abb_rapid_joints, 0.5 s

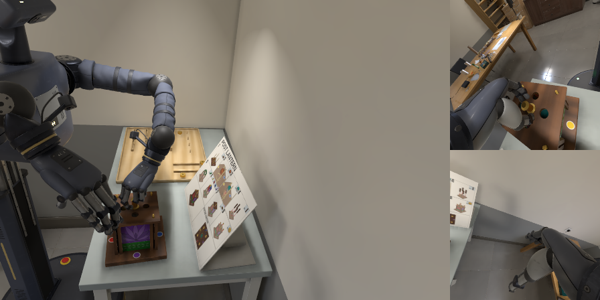R joints 95 95 -63 126 82 -90 45, 400 -421 417, 0 0 -100, 97 -26 0, 96, tips 15 -12 123, 21 106 124, 4 106 125, -13 107 122, -28 104 102. L joints 85 11 -99 91 115 -55 -49, 389 -111 182, -5 3 -100, 49 87 0, 32, tips 15 -23 125, 24 -70 125, 6 -70 125, -10 -40 66, -22 -39 60. Torso joints 763. Base. Camera 614 -836 817, 5 87 -50, 99 1 11
T_ROB_R: MoveAbsJ [94.8,94.8,-62.7,126.2,82.2,-90.1,44.5], vmax, fine, tool0;
T_ROB_R: g_MoveTo 96.0;
T_ROB_R: Set_thumb [15.0,-12.1,123.1];
T_ROB_R: Set_index [21.1,105.7,124.2];
T_ROB_R: Set_middle [4.0,106.3,125.3];
T_ROB_R: Set_ring [-12.5,106.7,121.6];
T_ROB_R: Set_little [-28.1,104.4,102.2];
T_ROB_L: MoveAbsJ [85.0,10.6,-99.2,90.9,114.9,-54.7,-49.5], vmax, fine, tool0;
T_ROB_L: g_MoveTo 32.4;
T_ROB_L: Set_thumb [15.1,-22.9,124.7];
T_ROB_L: Set_index [23.6,-70.4,125.2];
T_ROB_L: Set_middle [6.3,-70.1,125.3];
T_ROB_L: Set_ring [-9.7,-39.7,66.0];
T_ROB_L: Set_little [-21.5,-38.9,59.6];
Set_torso [763.1];
Set_base [0.0,0.0,0.0];

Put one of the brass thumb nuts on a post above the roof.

T_ROB_R: MoveAbsJ [94.6,94.8,-63.0,126.5,81.9,-89.7,44.8], vmax, fine, tool0;
T_ROB_R: Set_thumb [14.9,-12.0,123.1];
T_ROB_L: MoveAbsJ [88.9,16.8,-96.7,96.9,117.5,-57.8,-48.4], vmax, fine, tool0;
T_ROB_L: g_MoveTo 34.2;
T_ROB_L: Set_thumb [15.1,-21.9,124.7];
T_ROB_L: Set_index [23.6,-71.0,125.2];
T_ROB_L: Set_middle [6.3,-70.7,125.2];
T_ROB_L: Set_ring [-9.7,-39.8,66.3];
T_ROB_L: Set_little [-21.4,-38.9,59.7];
Set_torso [765.8];
Set_base [0.2,0.1,0.0];
